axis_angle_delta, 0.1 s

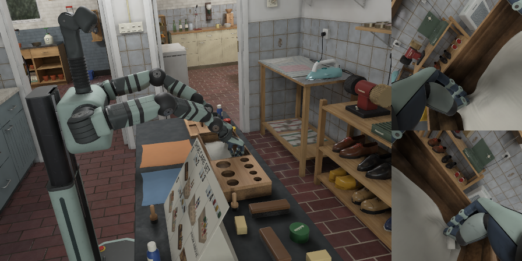R 677 -37 29, 0 0 -100, 100 -1 0, 0, tips 14 23 104, 17 34 102, 4 35 103, -11 39 103. L 680 140 30, 0 -1 -100, -100 2 0, 0, tips 13 -23 104, 17 -34 102, 4 -32 102, -11 -38 102. Base. Camera 300 -1311 728, 14 91 -39, 98 -18 -8

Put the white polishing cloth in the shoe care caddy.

right position: 0.0 0.0 0.0; rotation: -0.21 -0.91 -0.35 0.1; thumb: 0.3 3.1 -1.4; index: -0.2 -1.4 -0.8; middle: 0.1 -0.5 -0.4
left position: 0.0 0.0 -0.3; rotation: -0.23 -0.97 0.01 0.3; thumb: 0.3 -2.9 -1.3; index: -0.3 1.3 -0.8; middle: 0.1 0.4 -0.3; ring: 0.0 0.0 0.0
base: 0.0 0.0 0.0
